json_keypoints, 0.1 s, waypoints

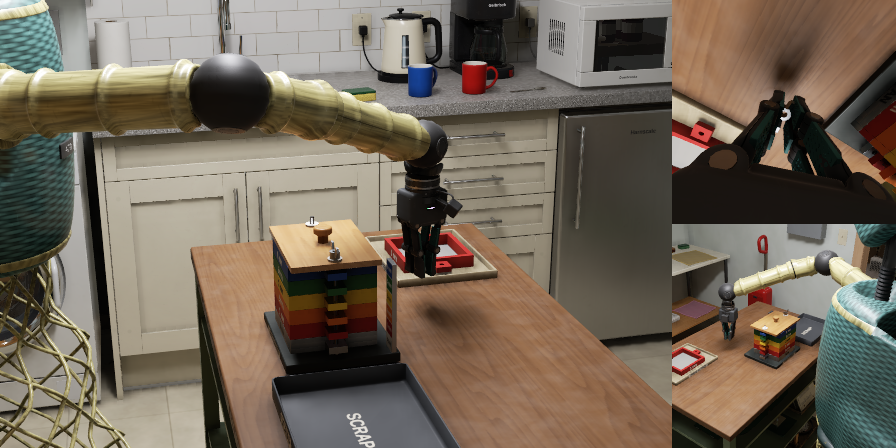R 845 45 87, -1 -1 -100, -80 -60 1, 11. Base. Camera 900 -1758 771, -11 94 -32, 99 11 -2
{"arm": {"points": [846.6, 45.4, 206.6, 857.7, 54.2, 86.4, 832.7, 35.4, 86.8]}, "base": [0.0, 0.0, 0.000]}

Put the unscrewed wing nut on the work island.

{"arm": {"points": [849.2, 45.9, 142.0, 856.9, 51.7, 22.0, 841.0, 39.5, 22.0]}, "base": [0.8, 0.0, 0.000]}
